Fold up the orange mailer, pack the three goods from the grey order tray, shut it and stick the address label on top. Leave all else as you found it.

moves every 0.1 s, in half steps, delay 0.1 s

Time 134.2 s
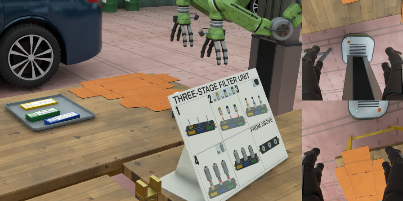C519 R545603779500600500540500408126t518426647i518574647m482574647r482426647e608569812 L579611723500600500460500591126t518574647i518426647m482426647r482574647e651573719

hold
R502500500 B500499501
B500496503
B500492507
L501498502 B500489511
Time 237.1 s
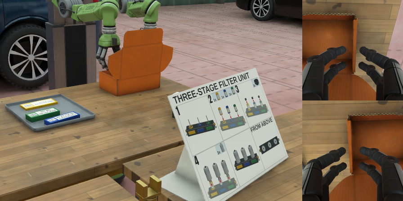C519 R459619703500600500580500559025t518480647i518521646m482520646r482479646e407562760 L504619736500600500580500560024t519520646i518480646m482480646r482520646e473561808

R500518502t500505500i500496500m500496500r500504500 L498518501t500496500i500505500m500505500r500496500
R500516502t500505500i500496500m500496500r500504500 L498516501t500496500i500505500m500505500r500496500
R498514501t500505500i500496500m500496500r500504500 L500514502t500496500i500505500m500505500r500496500
R498512501t500505500i500496500m500496500r500504500 L500512502t500496500i500505500m500505500r500496500
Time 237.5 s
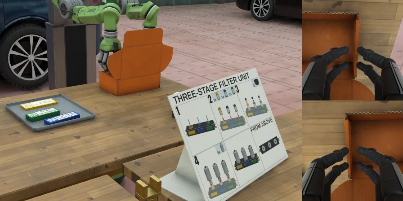C519 R460624704500600500580500560014t518487647i518516646m482516646r482484646e407563760 L503624736500600500580500560014t519515646i518486646m482486647r482516646e473562808

R500510502t500505500i500496500m500496500r500504500 L500512502t500496500i500505500m500505500r500496500
R500510502t500505500i500496500m500495500r500504500 L500510502t500496500i500505500m500505500r500496500
R500510502t500505500i500496500m500495500r500504500 L500508502t500496500i500505500m500505500r500501500
R499512504i500496500m500495500r500504500 L498510501t500496500i500505500m500505500r500501500
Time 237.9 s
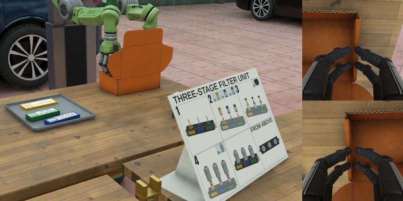C519 R460626703500600500580500560005t518492647i518512646m482511646r482488646e407564760 L503626736501600500580500560003t519510646i518491647m482491647r482512646e473563808

R501516504i500496500m500495500r500504500 L498512501t500496500
Ri500496500m500496500r500505500 L498514501t500495500
R503518505i500496500
Rt500508496i500490495m500490495r500510495 Lt500493497i500511495m500510495r500490496
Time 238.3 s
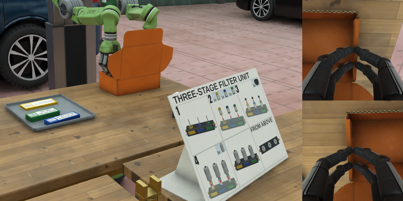C519 R459626703499600499580501560000t519493647i518508647m482506647r482492647e407563760 L504626736501600500580499560000t519509647i518495647m482496647r482513646e474563807

Rt500522488i500472483m500471482r500529483 L496516501t500480489i500529482m500528483r500471485
Rt500533478i500459467m500458466r500542467 Lt500469479i500542466m500540467r500458471
R502516507t500535475i500458464m500457462r500544463 Lt500468478i500542464m500539466r500458469
Lm500540466
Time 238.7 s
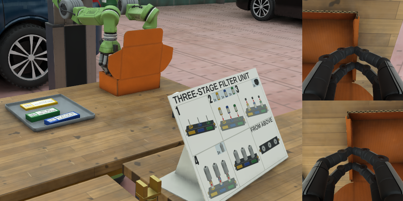C519 R459626703499600499580501560000t519495646i518504645m482503645r482494646e408563759 L504626736501600500580499560000t519508646i518498646m482500645r482511645e474563807

R500510508t500533477i500460467m500459465r500543465 L495508503m500538467
R489480510501500496500t500515492i500477486m500476485r500525485 L503482515t500479487i500528479m500526480r500469481
R472450514497502495500t500474505i500524506m500523505r500479505 L512454534t500502497i500499496m500497497r500495496
R438440518491502494500t500442502i500559503m500560502r500442502 L530452565t500519501i500477501m500475502r500516502
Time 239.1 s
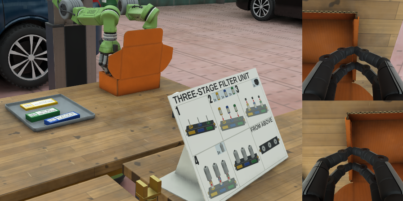C519 R459625704499600500580500560000t519495646i518504645m482503645r482494645e406564761 L504626737501600500580499560000t519507646i518498646m482500645r482510645e473563809

R405458528490502491500t500447502i500563502m500562501r500439501 L540474596t500520501i500475502m500473502r500519502
R388470530490502491500t500457496m500548497r500453497 L547490610i500477503
R389474527489502493500t500482496 L550496609
R390478521489502493500i500507498 L553500605
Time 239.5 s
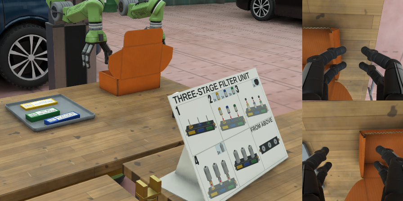C519 R442615708506600492581500559105t519440649i518561649m482560649r482439649e392568772 L512619754501600499580500560033t519526646i518477647m482476646r482525646e473566821

R401482519489502493500 L555500604502502500500
R437488514 L555498604
R476494506498500500500t500501500 L553496605
L553496605e497512538
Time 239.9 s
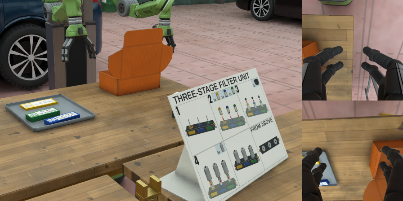C519 R423612711511598485581500558121t519431647i518567647m482567647r482432647e380571785 L523619777500600499581501559040t519528646i518472647m482472646r482528647e472568834

Re503502497 L553498605e498514533
R498500501 L552498607
L550496607
L550496607
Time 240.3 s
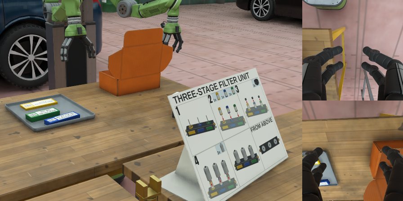C519 R422612711511598485581500558120t519432647i518567647m482567647r482432647e380572785 L534618799500600499581501559040t519528646i518472647m482472646r482528647e471571841

L550496607
L553496605
L553496605
L553496605502502499500
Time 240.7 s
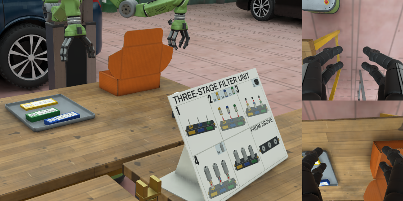C519 R422611711511598485581500558120t519432647i518567647m482567647r482432647e380572785 L545618821500600499581501559040t519528646i518472647m482472646r482528647e474571846

L551496605
L551496605
L551496605500500498500
L551494605
